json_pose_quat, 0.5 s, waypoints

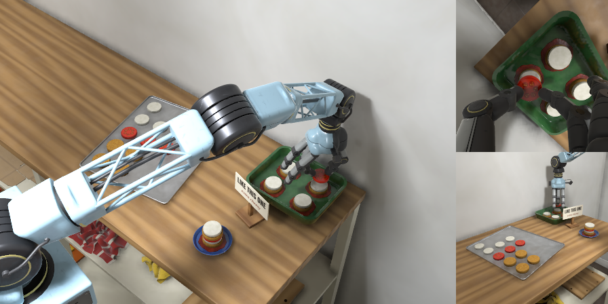R 943 -66 952, -1 1 -100, -84 54 2, 26, tips 0 -27 176, 30 103 172, 0 22 177, -30 102 173. Base. Camera -40 -786 2195, 46 54 -70, 76 -64 1
{"arm": {"position": [0.943, -0.066, 0.952], "rotation": [0.002, 0.478, -0.878, -0.009], "gripper": 0.026, "thumb": [0.000, -0.027, 0.176], "index": [0.030, 0.103, 0.172], "middle": [0.000, 0.022, 0.177], "ring": [-0.030, 0.102, 0.173]}, "base": [0.000, 0.000, 0.000]}

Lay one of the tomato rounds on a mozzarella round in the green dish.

{"arm": {"position": [0.944, -0.066, 0.927], "rotation": [0.001, 0.478, -0.878, -0.006], "gripper": 0.023, "thumb": [0.000, -0.026, 0.175], "index": [0.030, 0.108, 0.169], "middle": [0.000, 0.022, 0.176], "ring": [-0.030, 0.108, 0.169]}}
